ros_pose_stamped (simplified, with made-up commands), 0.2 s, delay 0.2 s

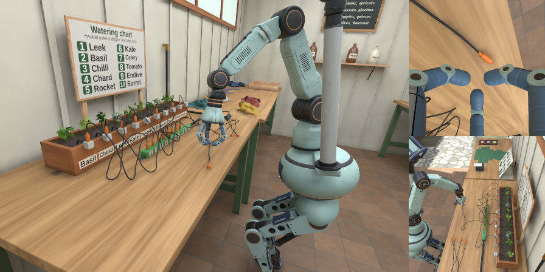R 318 313 83, 0 22 -98, -54 82 19, 20, tips 0 -18 133, 16 9 133, -16 9 133. Base. Camera 59 1074 418, 32 -88 -35, -93 -36 6
pose: {position: {x: 0.3181, y: 0.3133, z: 0.0826}, orientation: {x: -0.279, y: 0.954, z: 0.106, w: 0.031}}
gripper: {position: 0.0205}
thumb: {thumb_x: 0.0000, thumb_y: -0.0177, thumb_z: 0.1329}
index: {index_x: 0.0160, index_y: 0.0093, index_z: 0.1329}
middle: {middle_x: -0.0160, middle_y: 0.0094, middle_z: 0.1329}
base: {forward: 0.0000, left: 0.0000, turn_left: 0.000}

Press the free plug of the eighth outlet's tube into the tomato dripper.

pose: {position: {x: 0.3050, y: 0.3361, z: 0.0374}, orientation: {x: -0.418, y: 0.905, z: 0.070, w: 0.036}}
gripper: {position: 0.0206}
index: {index_x: 0.0158, index_y: 0.0089, index_z: 0.1330}
middle: {middle_x: -0.0154, middle_y: 0.0097, middle_z: 0.1326}
